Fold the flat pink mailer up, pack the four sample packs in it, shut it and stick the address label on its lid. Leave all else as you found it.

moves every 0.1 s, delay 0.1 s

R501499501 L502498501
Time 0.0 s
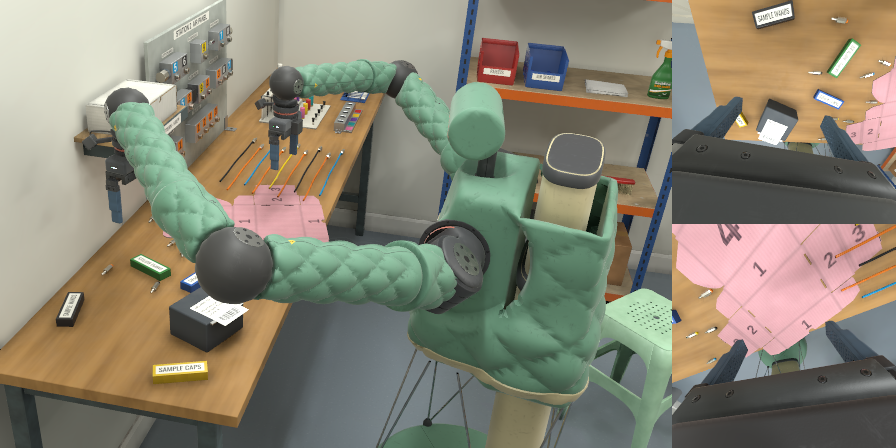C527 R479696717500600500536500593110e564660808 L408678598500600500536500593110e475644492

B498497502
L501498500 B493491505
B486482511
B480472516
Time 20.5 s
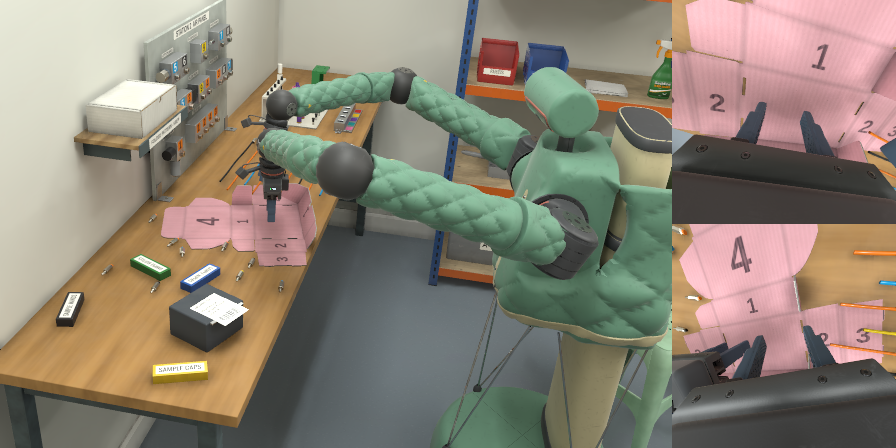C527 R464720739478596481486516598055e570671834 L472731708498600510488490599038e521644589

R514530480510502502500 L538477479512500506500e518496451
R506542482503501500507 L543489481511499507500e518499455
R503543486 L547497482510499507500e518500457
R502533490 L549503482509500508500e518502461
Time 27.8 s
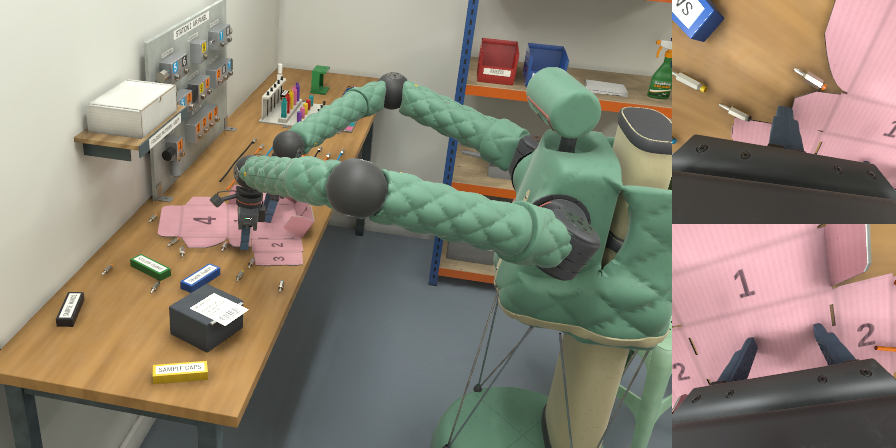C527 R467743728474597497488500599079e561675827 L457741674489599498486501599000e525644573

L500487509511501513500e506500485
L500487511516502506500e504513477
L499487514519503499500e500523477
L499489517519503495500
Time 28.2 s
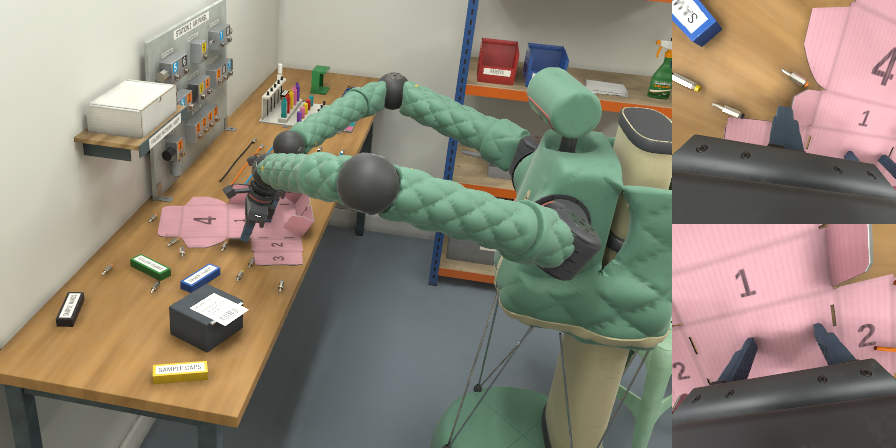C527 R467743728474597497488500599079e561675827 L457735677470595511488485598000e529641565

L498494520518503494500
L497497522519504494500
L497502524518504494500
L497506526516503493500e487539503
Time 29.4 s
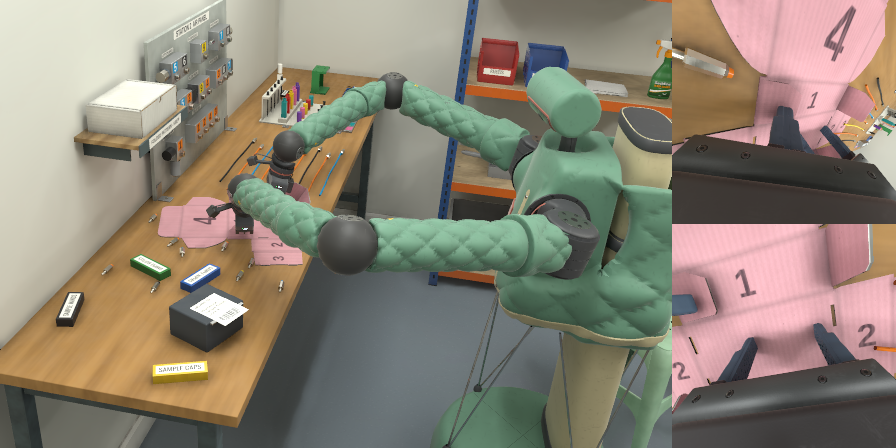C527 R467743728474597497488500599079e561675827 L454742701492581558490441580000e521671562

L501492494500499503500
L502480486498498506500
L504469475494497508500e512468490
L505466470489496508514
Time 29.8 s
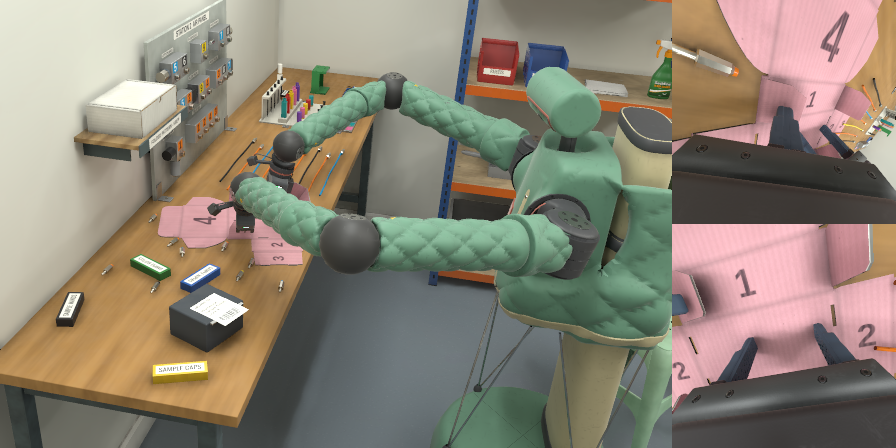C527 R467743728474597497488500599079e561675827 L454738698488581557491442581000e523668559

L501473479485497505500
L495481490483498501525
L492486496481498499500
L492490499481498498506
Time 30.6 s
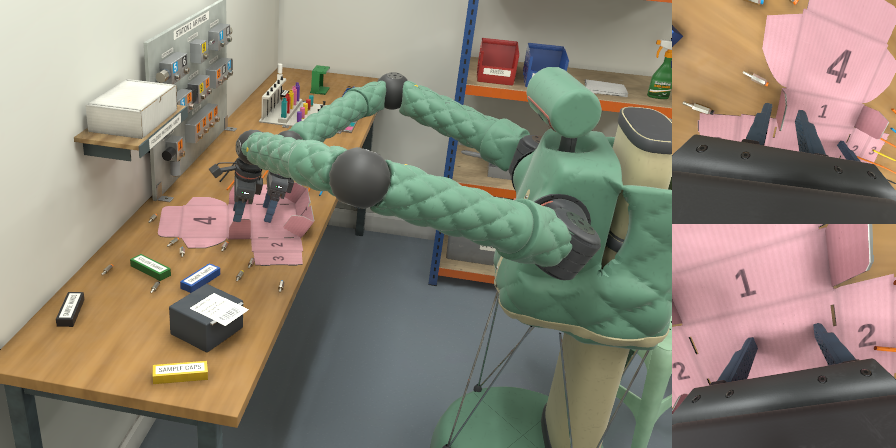C527 R467743728474597497488500599079e561675827 L450726689479597512488485598034e525640577

L493523499492499493500
L495528498498500490488e485528518
L497522498501500491500e488525511
L500508500501500495500
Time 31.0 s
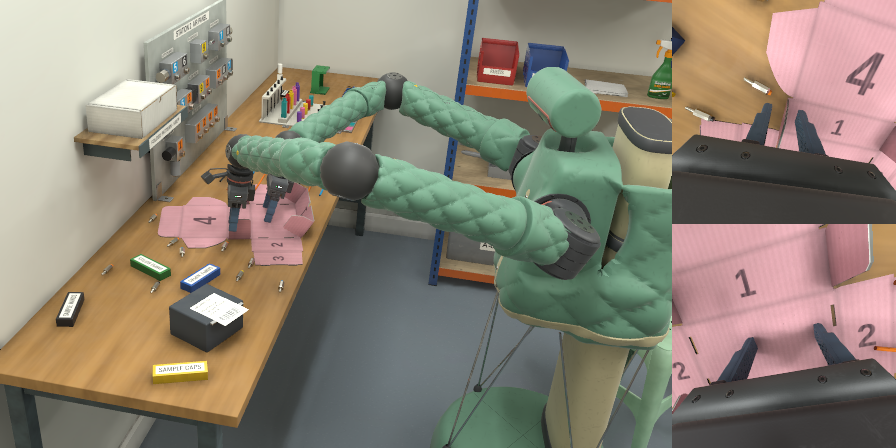C527 R467743728474597497488500599079e561675826 L447736689490599498486501599034e520645588

L501501500501500498500
hold
hold
L501499500500500500478
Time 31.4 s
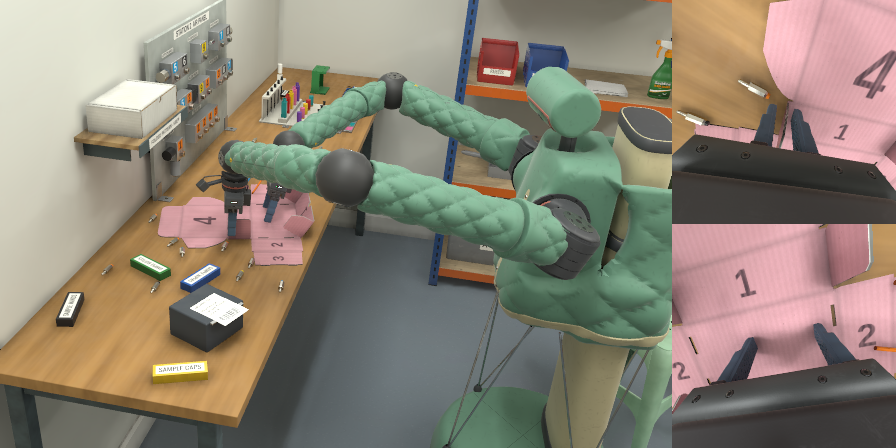C527 R467743728474597497488500599079e561675827 L447738689495600499486500599022e519648589

hold
hold
hold
hold
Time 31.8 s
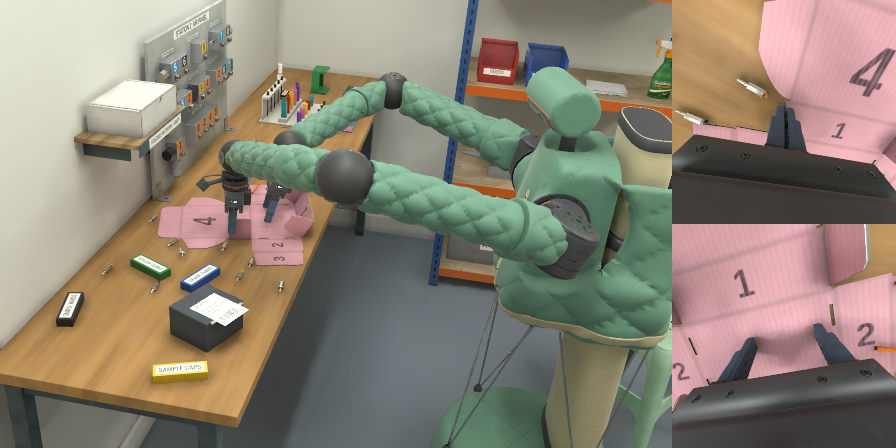C527 R467743728474596497487500599079e561675827 L447738690495600499486500599002e519648589

hold
L502497500499500502508
L504493501499501505500
L507490502499501507500
L511487502499500509500
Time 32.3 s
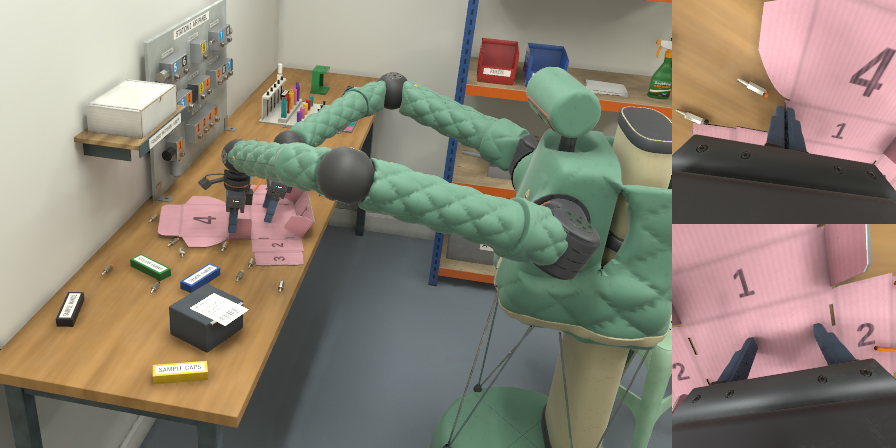C527 R467743728474597497487500599079e561675827 L447738690490599498487500599002e520646589

R501506500 L514485502499500511508
R502505500 L518485503499501512500e509479502
R503505500 L521487503498500513500
R504505500500500500500 L524489504498500514500
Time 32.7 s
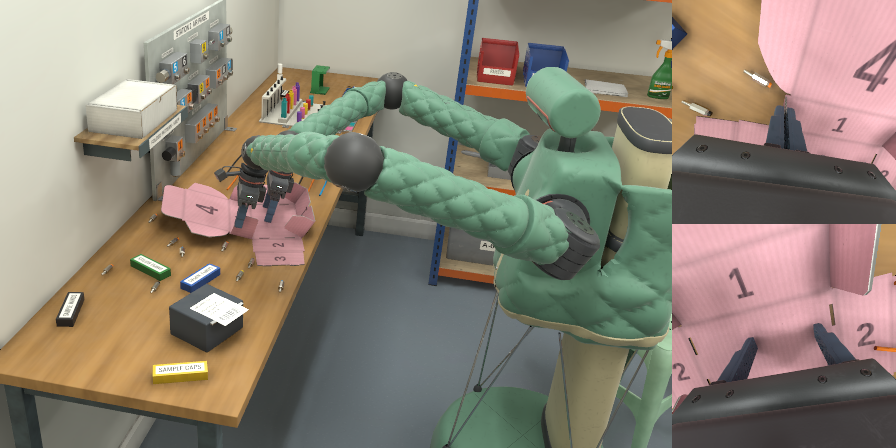C527 R468743728474597497487500599079e562675827 L452733691474596496487500599003e524636588

R505505500 L525492505498501514500
R505505500 L526496505499501514500e503493504
R506505500 L525499505499501513508e498504500
R506505500 L523503504499501512500e496505504
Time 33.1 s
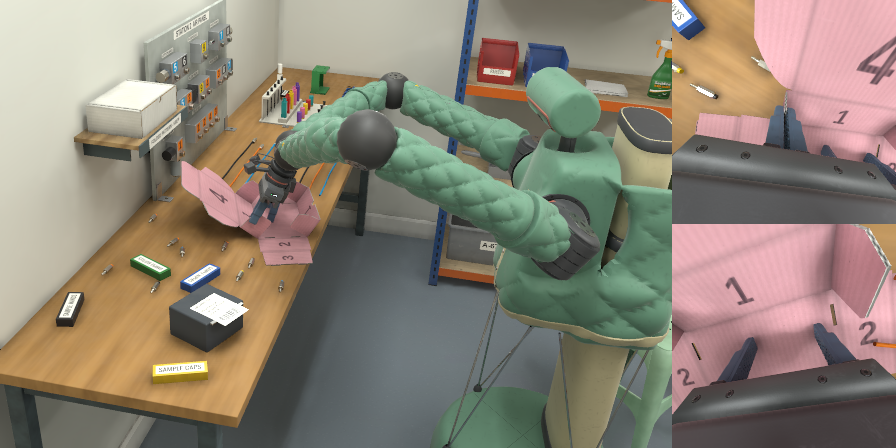C527 R469743728474597496487500599079e562675828 L462730692453588493486500599004e529626589

R505505500 L521506504498501510500
R505503500500500500497 L519508503498501507500
R503493501500500501500 L515508502499501503500
R501480502500500503496 L510507501
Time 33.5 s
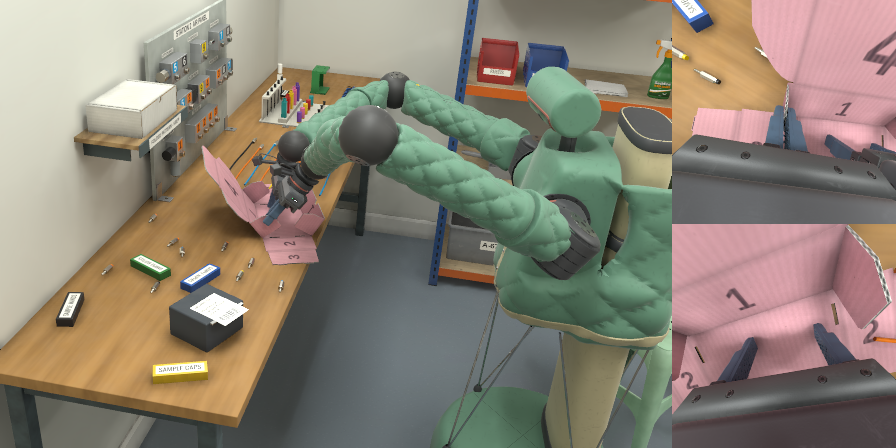C527 R471743728474596496487500599079e563675829 L470732693439579491486500599004e529625591

R502465504499500507500e509489507 L506505500500500499500
R506459507498500510497e516487513
R509458513498500513500 L503502499
R511466517498500516497
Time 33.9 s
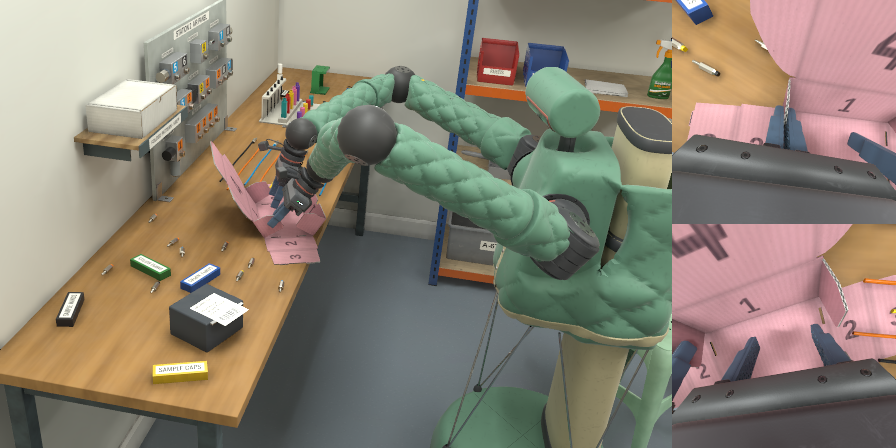C527 R472731731465593495487500599072e569670833 L472733694439578492486500599004e529625592

R511481524498500517500
R509498530497500516497
R506506528498500512500
R504507521499500508497
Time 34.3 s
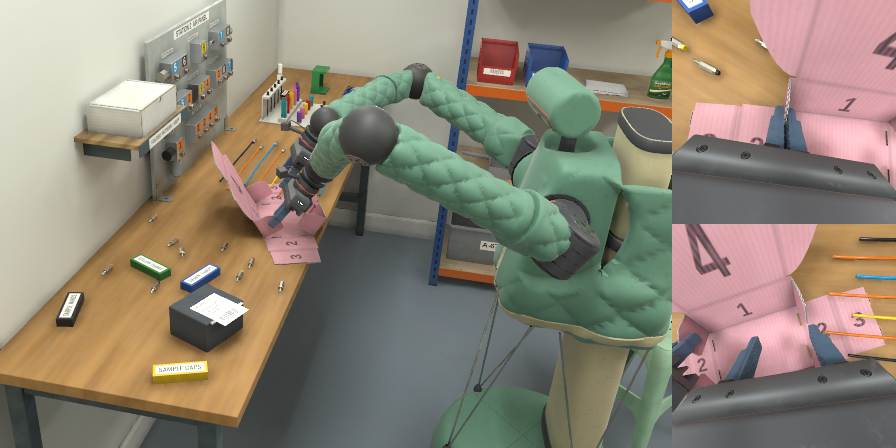C527 R476723741443582492487500599066e584672846 L473733694439579492486500599003e529625592

R502504511499500505500
R502502504500500502497
R501500500
R501499499500500500497
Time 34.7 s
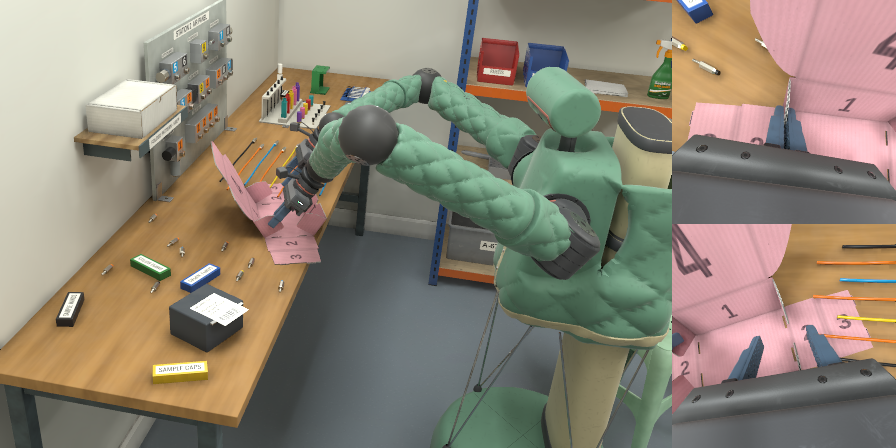C527 R477725748436577491487500599060e591676851 L473733694439579492487500599003e529625591

hold
R501499500500500500497
hold
R501498499500500500497
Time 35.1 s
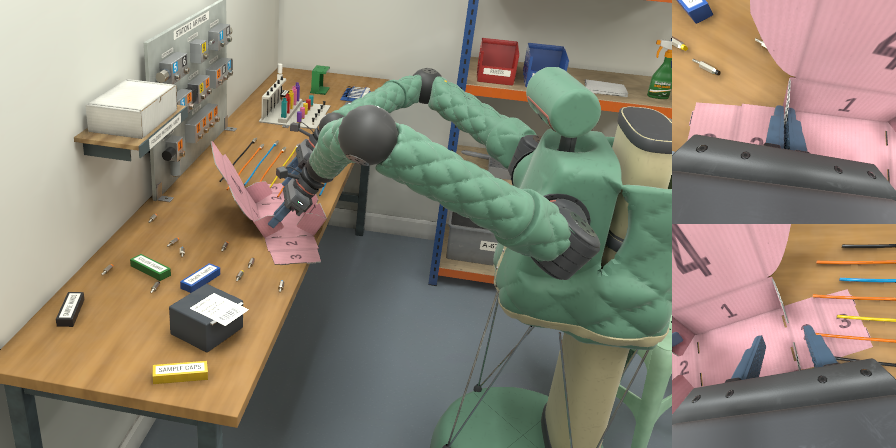C527 R478725748436577491487500599054e592677851 L473733694439579492486500599003e529625591

hold
R500499499500500500497
R500499499
R501499499500500500497
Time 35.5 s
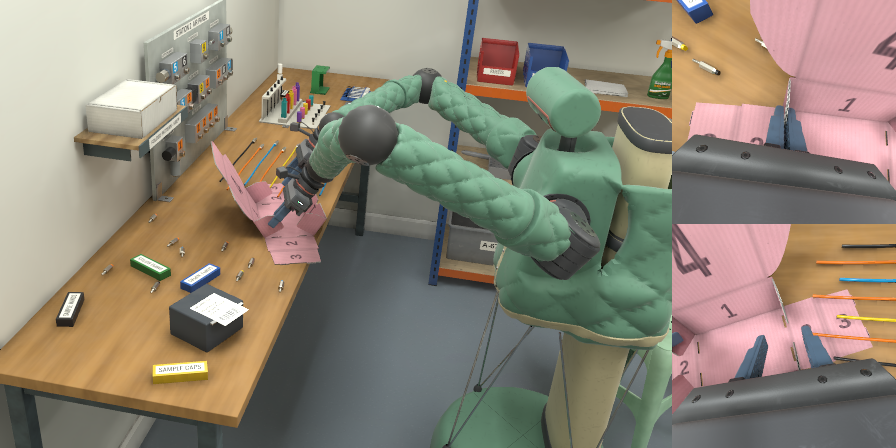C527 R477725748436577491487500599048e592677851 L473733694439579492486500599003e529625591

R501498499
R501498499501500501497
hold
R501499499500500500497
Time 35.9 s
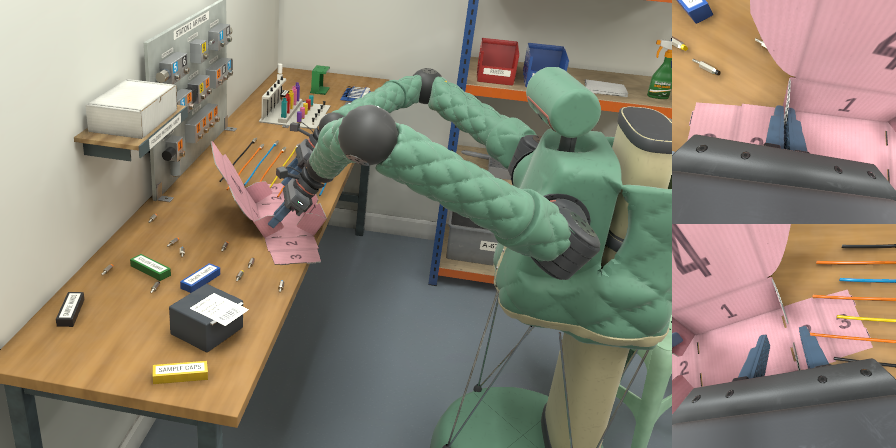C527 R477725748436576491487500599042e591677851 L473733694439579492486500599003e529625591

hold
R501498499500500500497
Re497498498
R501498498
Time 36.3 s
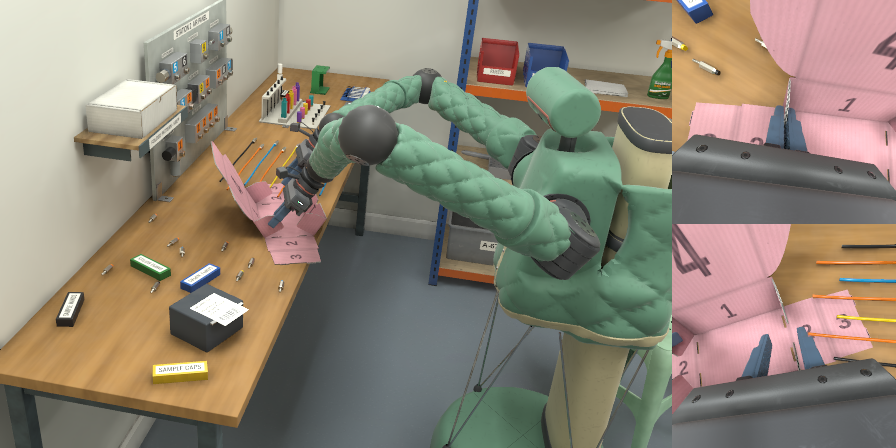C527 R478725748436576491487500599036e592677851 L473733694439579492486500599003e529625591

R501494491501498496500
R500491483502496492503
R499491476502495489500
R498496473503495486517
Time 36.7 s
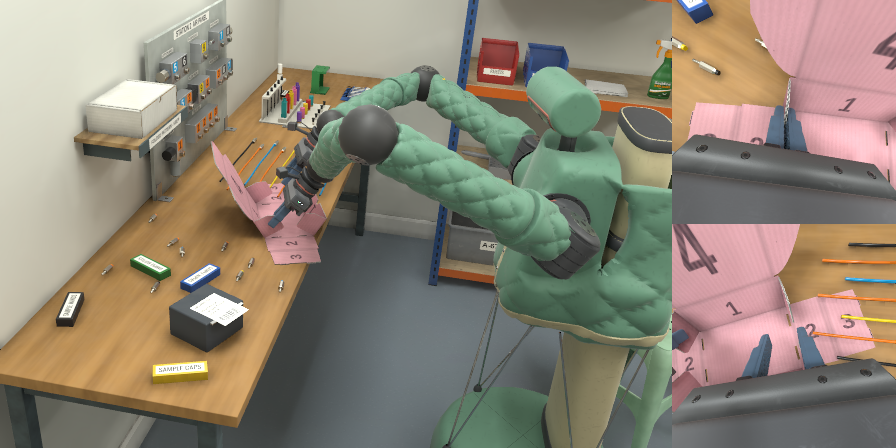C527 R477724745441580490484500599036e588673848 L473733694439579492486500599003e529625591

R495510474504497484500
R493525477504499483521
R494535482503500485500e466507472
R496536486503500487506e471509475
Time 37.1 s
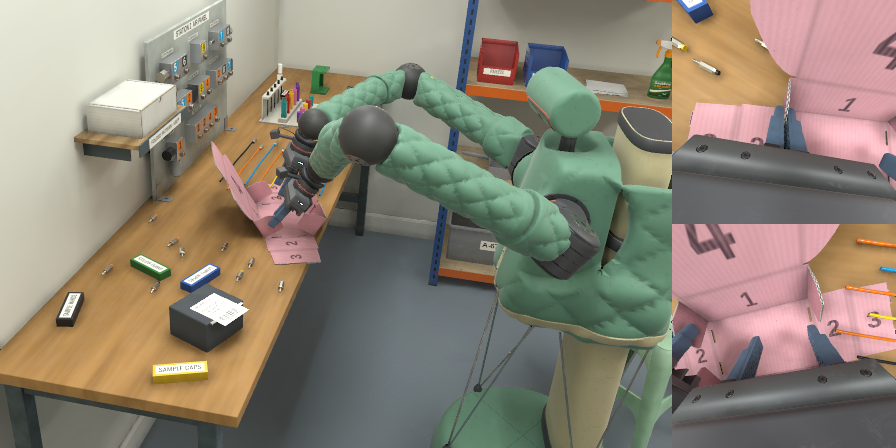C527 R475728734462592492479500598074e574670837 L473733694439579492487500599003e529625591

R498529492502500492500e480511483
R499523496501500496500
R499515498
R499511498
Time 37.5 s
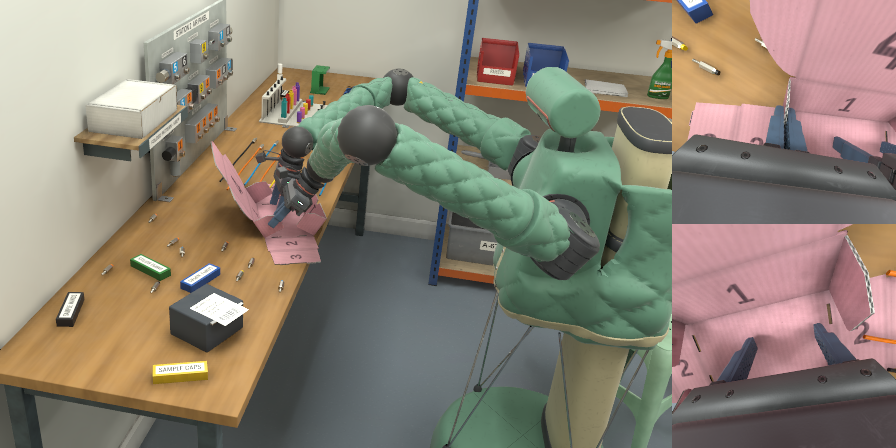C527 R473742730475597494479500598080e566673831 L473733694439579492486500599003e529625592

R499509499 L504502500500498499500
L507503502500496498500
L510505503500495496500
L512507503501495495500
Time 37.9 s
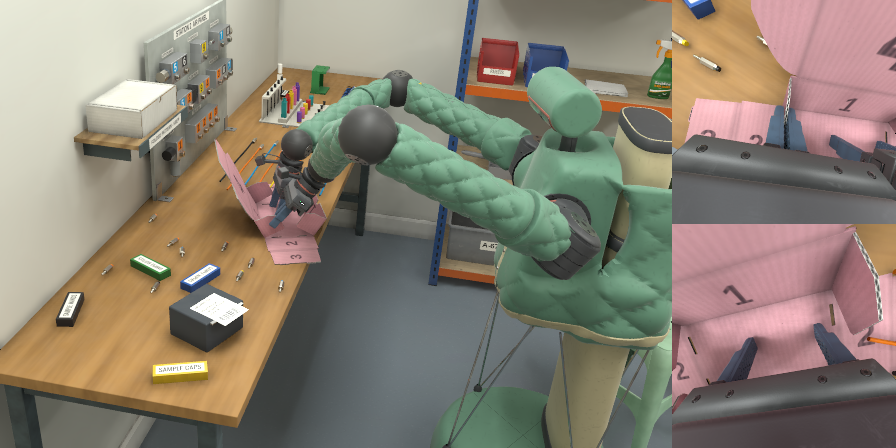C527 R473743730475597494479500598080e565674831 L474734694439579490483500599003e528626593

L512508502501497494500e495508506
L511509502501499494500e495508504
L509508501501500495500
L507507501501500496500
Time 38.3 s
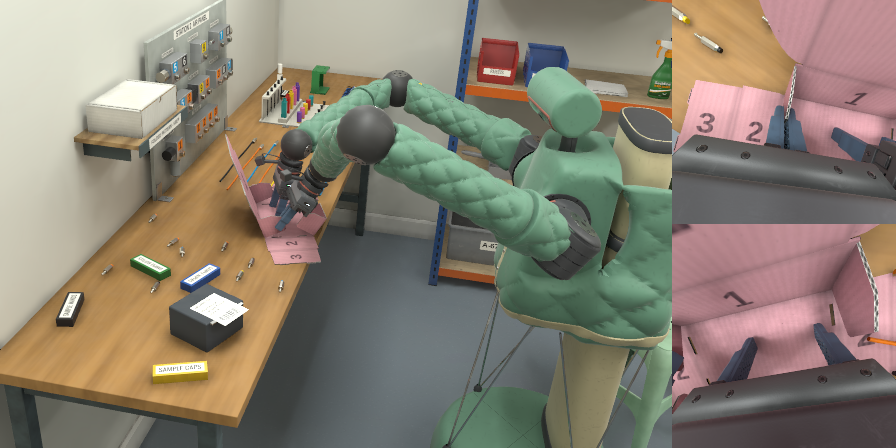C527 R473743730475597495479500598080e565674830 L478737696445583488478500598003e528627595

L505505501
L503503500
L502502500
hold
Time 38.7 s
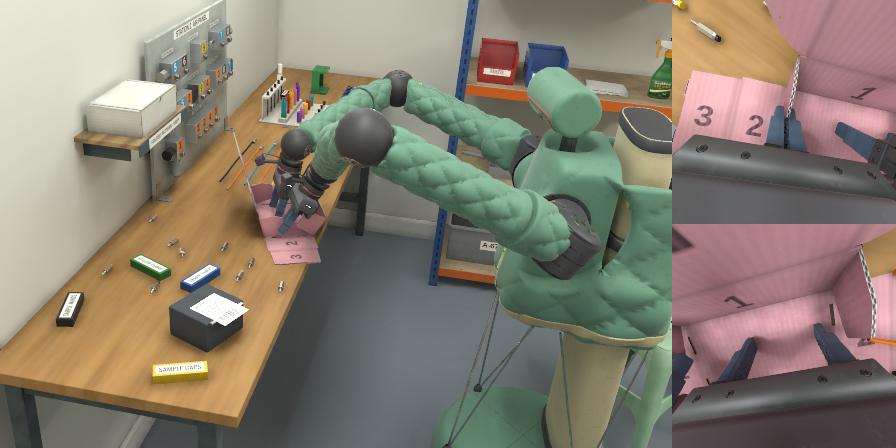C527 R473743730475597495479500598080e565674830 L479739696447584488478500598003e527628595

hold
L501500499500501499490
hold
hold
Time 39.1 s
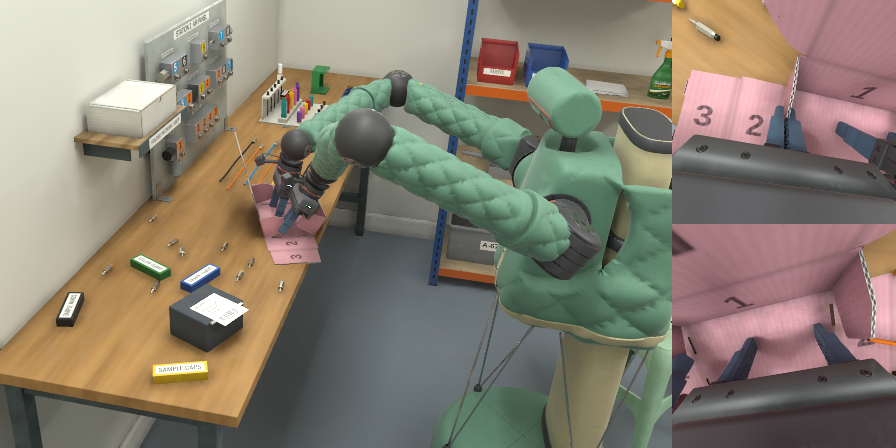C527 R473743730475597495479500598080e565674830 L480739696448584488479500598003e527628595

R499506499500500501485
R500496500500500502500
R501483502499500504465
R503467506498500507500 L501500499501500499500
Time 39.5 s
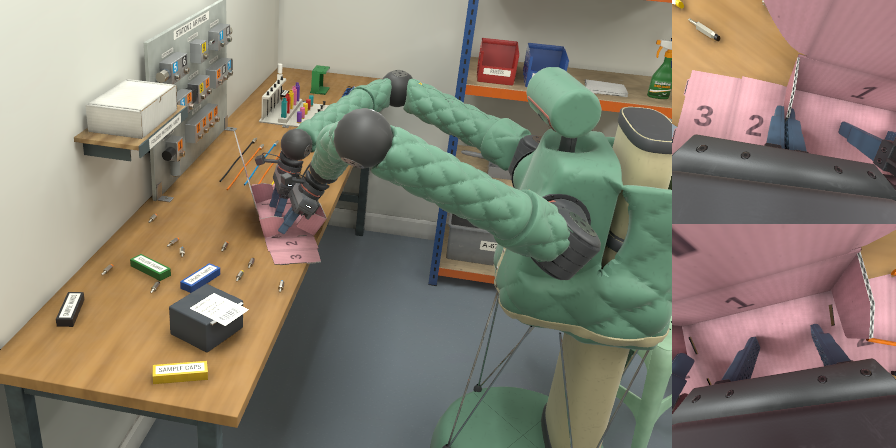C527 R473742730474596495479500598061e565674831 L479739696448585488479500598002e527628595

R507455509498500510484e519489516 L502500499501500498500
R510455512497500514500e525489520 L501499499501500497500
R511464517496500516497 L501499499501500497500
R509480526496500517500 L500500499501500498500
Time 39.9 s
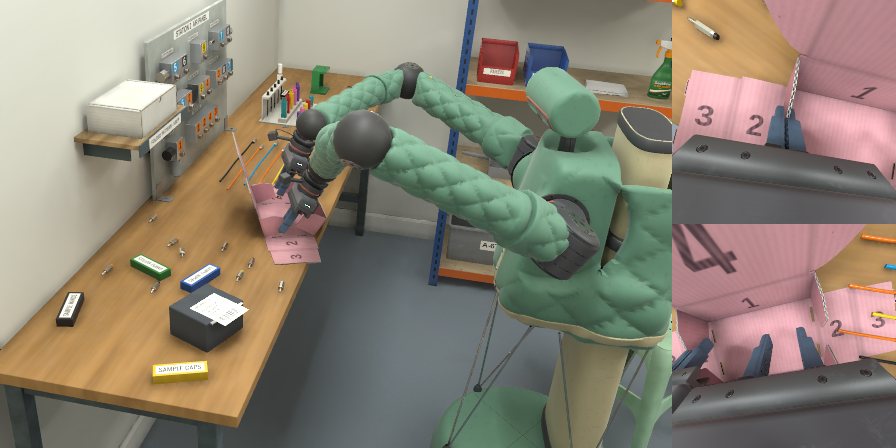C527 R476725735458590491479500598031e575669838 L479739696451586489479500598002e527629594

R507496533496500516500 L501500499500500498500
R504505531497500513500
R503508522498500509500
R502505511499500505500
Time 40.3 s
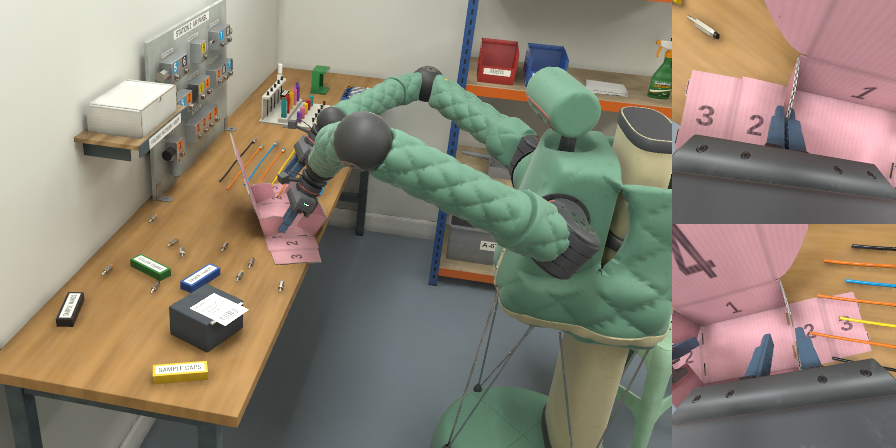C527 R478724748440579487479500598031e592675851 L480738696452587489478500598002e527629593

R501501504500500502500
R500499501
hold
hold
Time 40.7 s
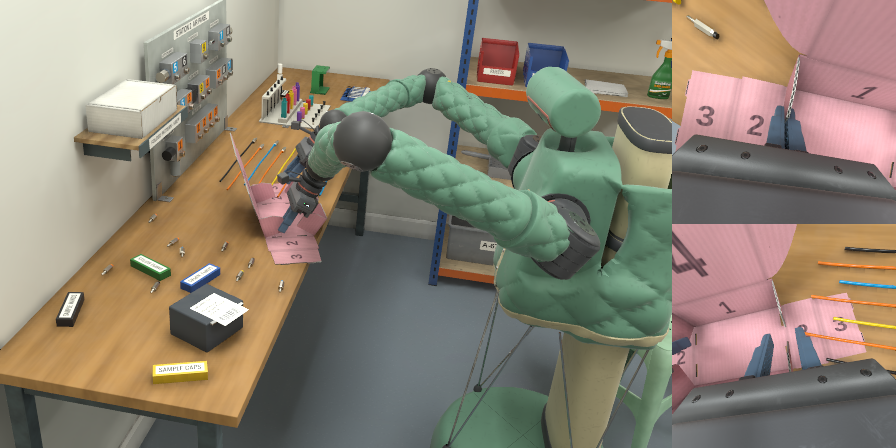C527 R478725751437577486479500598031e596677853 L480738696452587490479500598002e527629592

R501499499
R501502499
R502516500e497506499
R502531500500500501496e497513500
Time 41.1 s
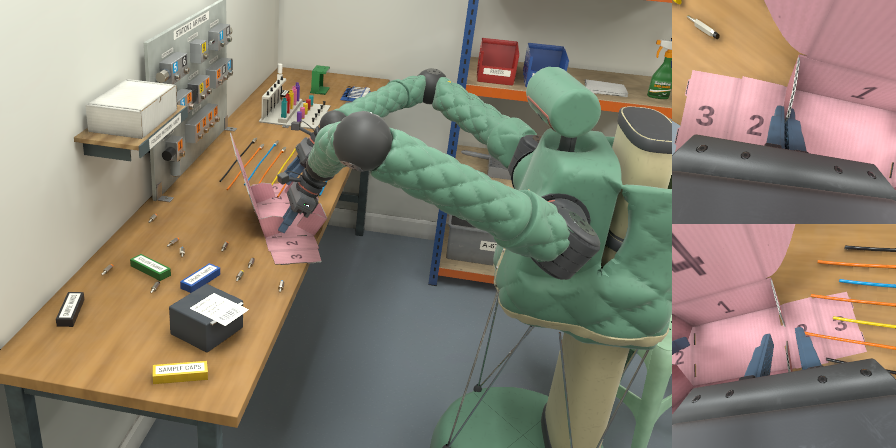C527 R479727751437577486479500598031e596677853 L480738696452587489479500598002e527629593

R496532499e492514497
R491526497500500500495
R491516496 L500500499
R492509496
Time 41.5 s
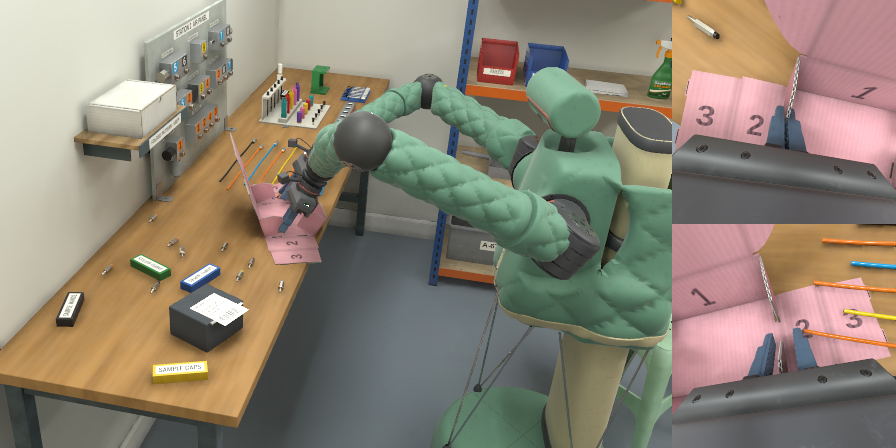C527 R476740751437576486479500598025e594682852 L480738696452587489479500598002e527629592

R488504495
R482505494500500500490
R479508493
R481510492500500501484
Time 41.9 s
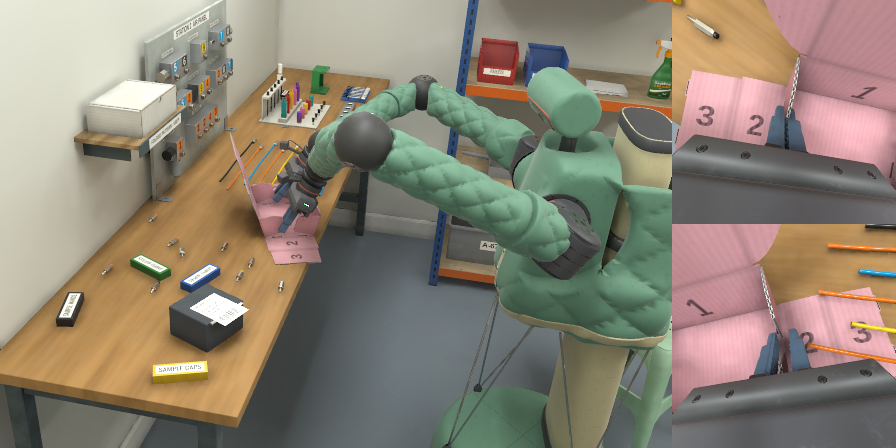C527 R470741749438577486478500598015e589682850 L480738696453587489479500598002e527630593

R489507493
hold
R496505498
hold
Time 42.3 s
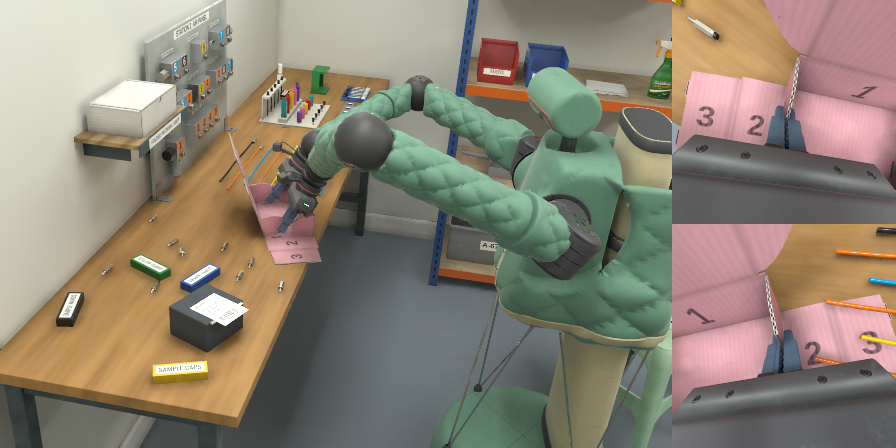C527 R467742747439578485477501597002e585682847 L479738696453587489478500598002e526630593

hold
hold
L501500499500501500514
hold
L501500499500500500500
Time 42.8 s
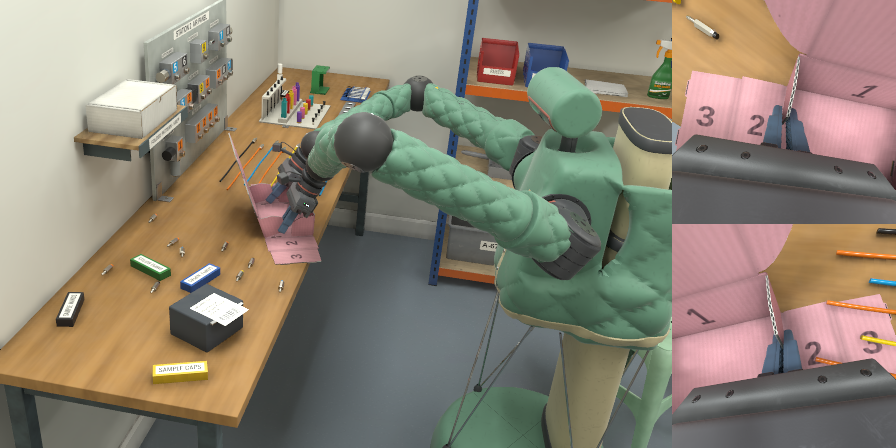C527 R466742747439578486478500597002e584682847 L479739696453587490479500598016e526630592

hold
L498495499501500498500
L492489498502500493500
L489486497502499490500
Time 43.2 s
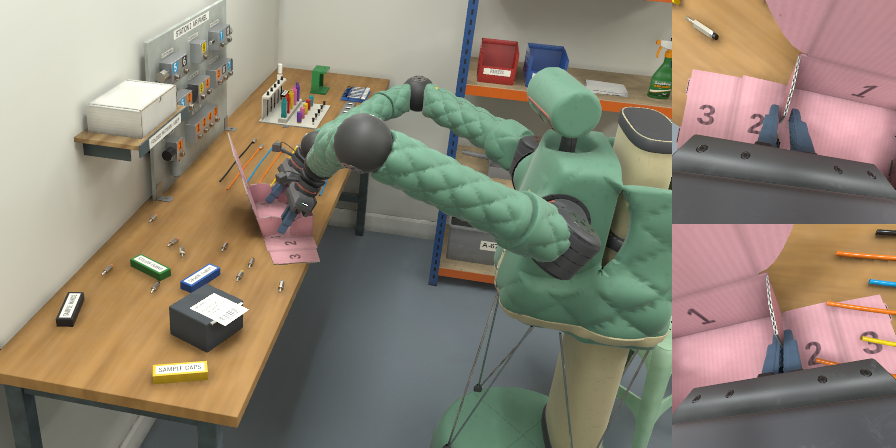C527 R466742747439578486478500598002e584682847 L478738696455589490479500598016e526630592

L489486497502499490500e497508494
L492489497502500492500e497507497
L496492498501500496500
L498496499
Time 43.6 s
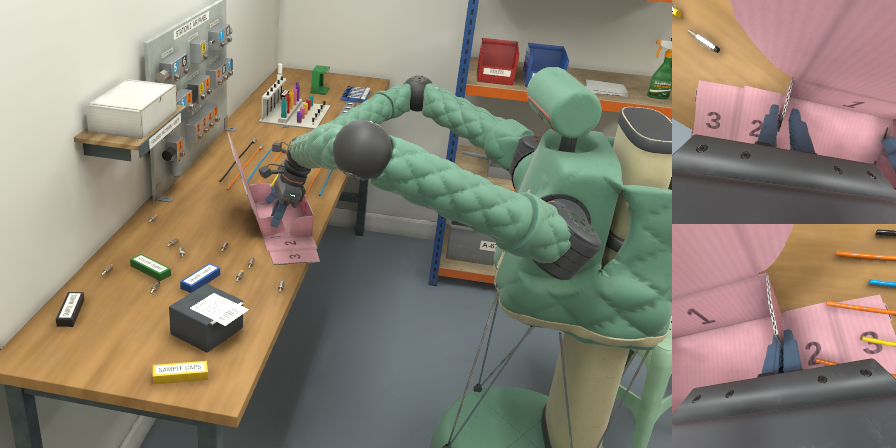C527 R466742747439578486478500598002e584682847 L474733695468594492478500598016e526632588

hold
hold
L501498499501500500484
hold
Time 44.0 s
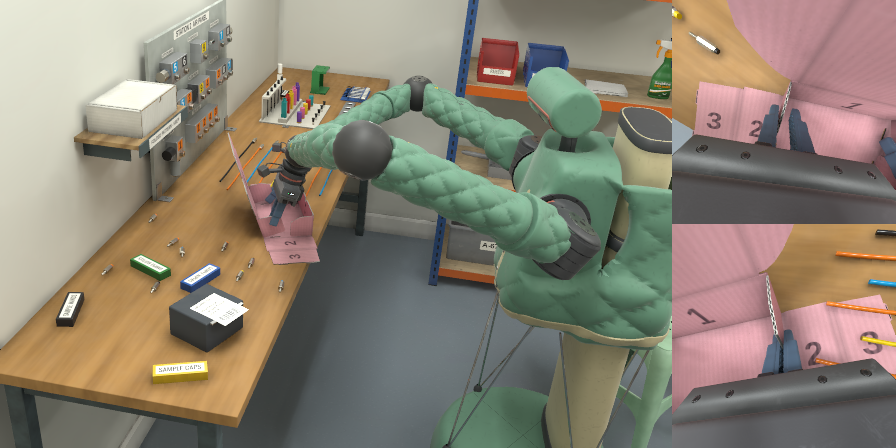C527 R466742747439578486478500598002e584682847 L474733695468594492478500598016e526632588

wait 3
L501499499500500500500
R499505499500500502514
hold
hold
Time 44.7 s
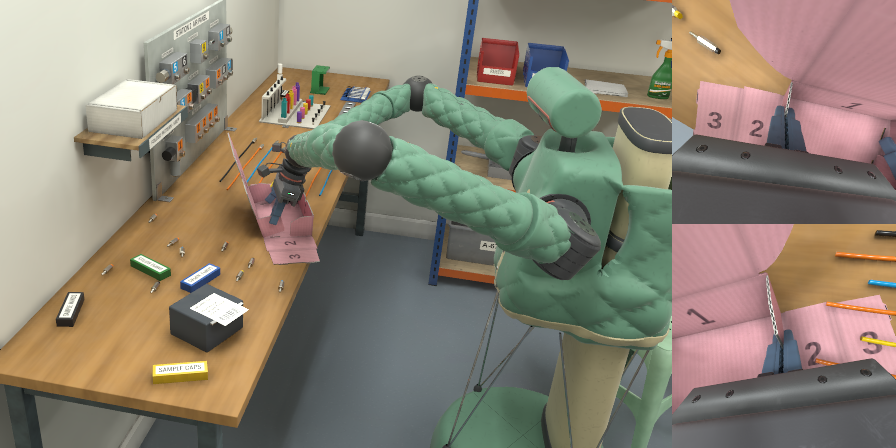C527 R466742747438577486478500598002e584682847 L474732695468594493478500597002e526632587

hold
hold
hold
L501500499500500501500
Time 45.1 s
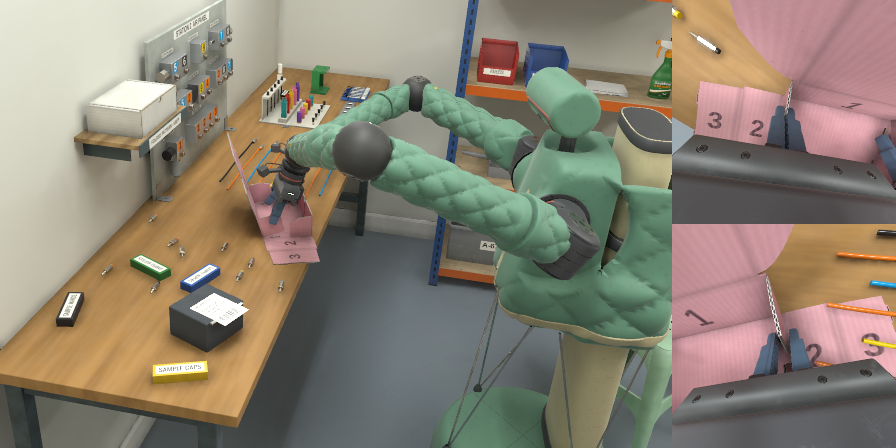C527 R465742747439578486478500598016e584682847 L474732695468595493478500597002e526632587

L503500500499500506500
L505501501497500512500
L507502501496500516500
L508503501496500517500
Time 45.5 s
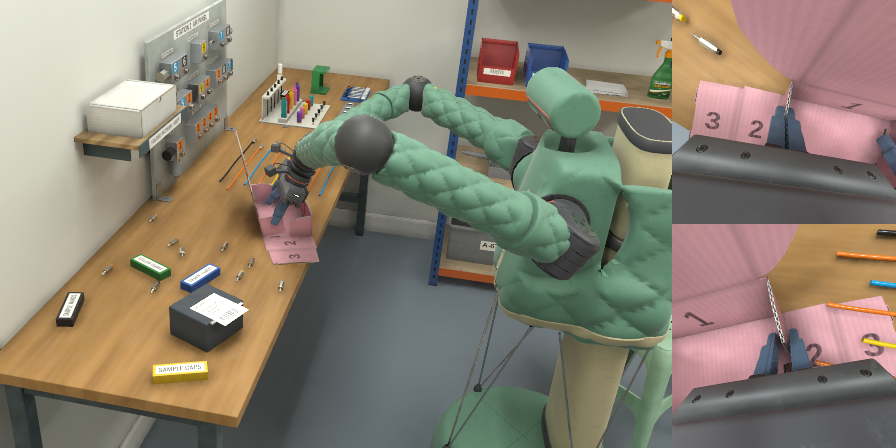C527 R466742747439578486478500598016e584682847 L475733695457590490477500597002e527629589

L507503501496500517500e501490525
L505502501496500514500e500493524
L503500500498501508500e498499515
hold
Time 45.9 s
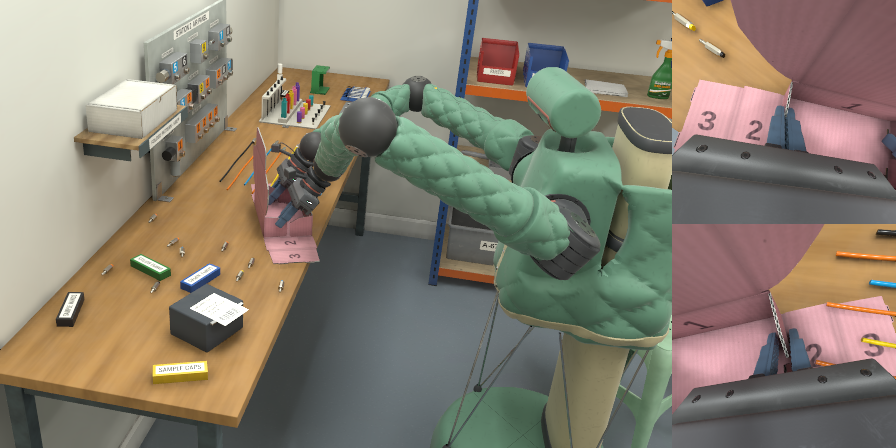C527 R466742747439578486478500598016e584682847 L477735696439578485477500597002e529624598

hold
L501499499
R501504499499501502484
hold
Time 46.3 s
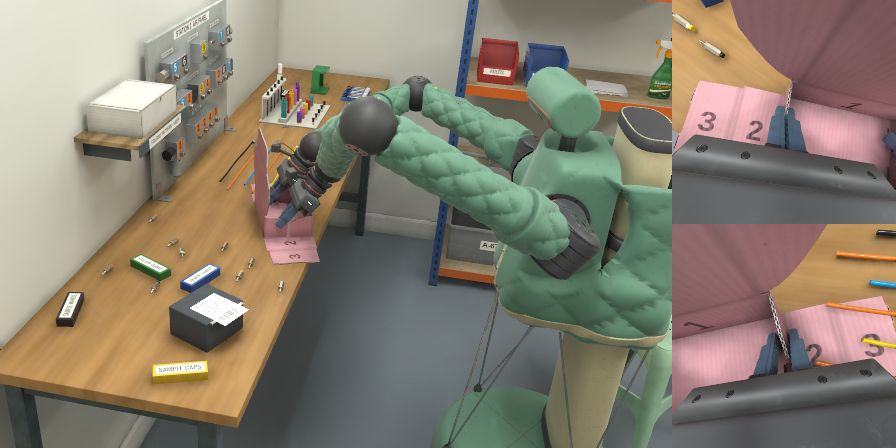C527 R466742747439578486478500598016e584682847 L477735696438577486478500598002e529623599

hold
R501503499
L501498500500500501500
hold
L501498499500500501516
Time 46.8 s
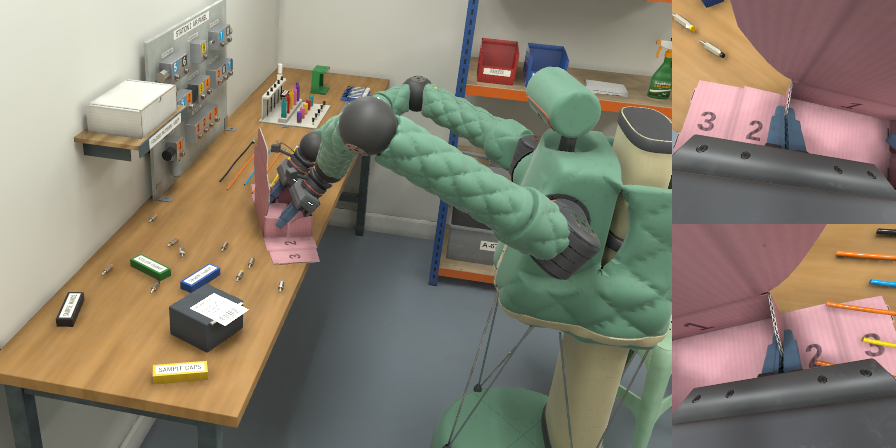C527 R466742747439578486478500598002e584682847 L477735696438577486478500597002e529623599

hold
hold
hold
hold
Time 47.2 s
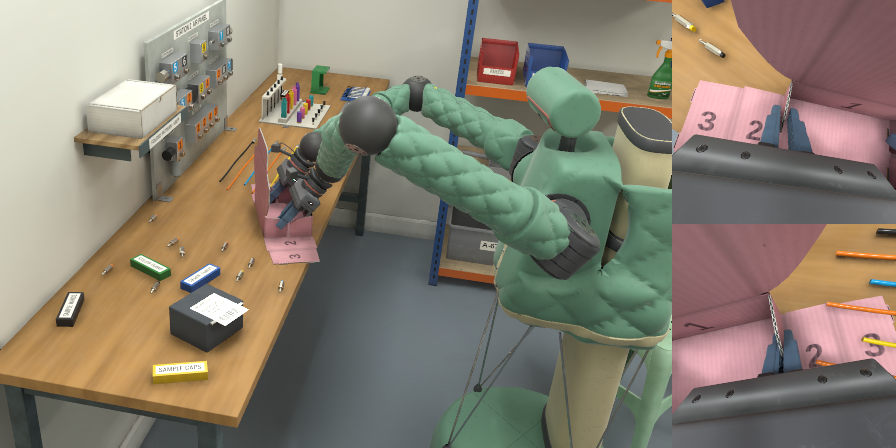C527 R466742747439578486478500598002e584682847 L478735696438577486478500597018e529623599

hold
L501497499500500499500
L506484500502500495500
L512471497505501490495
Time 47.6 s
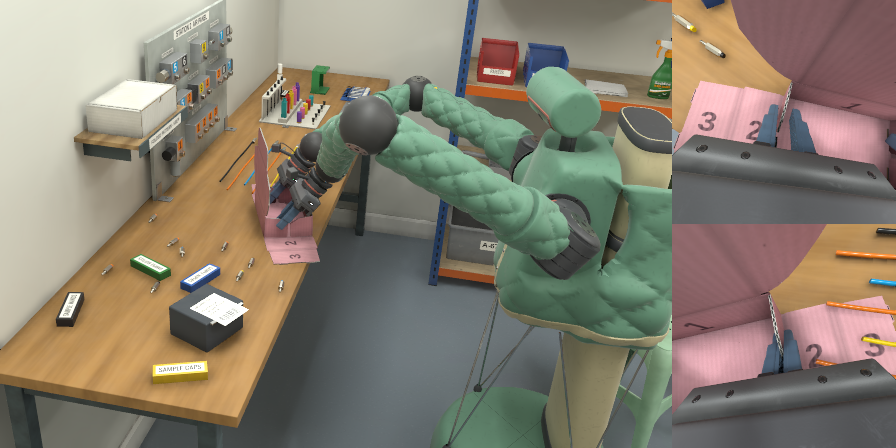C527 R466742747439578486479500598002e584682847 L478734696438577486478500597018e529623599

L514475482507501487500e509501459
L513487466507501486492e509509448
L511500455506501486500e508517441
L509508451506501485500e507524443
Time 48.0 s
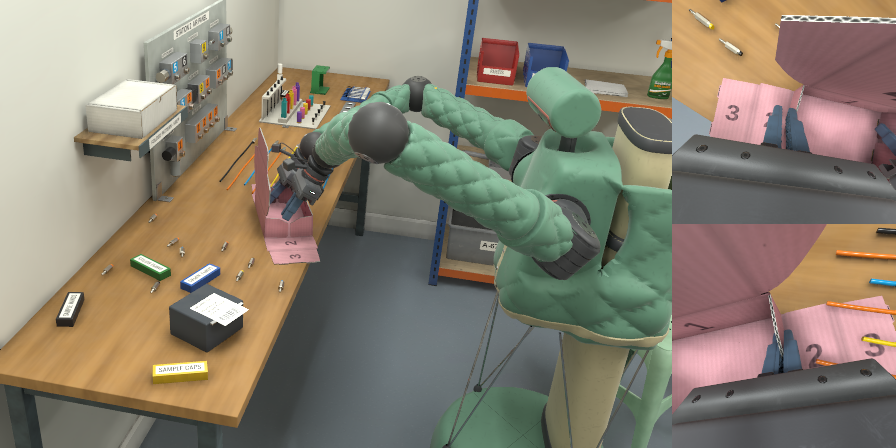C527 R466742747439578486478500598002e584683847 L483725689453588493478496598007e534622581

L507515456504500484500e504528453
L505519462502500482492e500530465
L503520468501500481500e497529475
L503520471501500482500e496528480
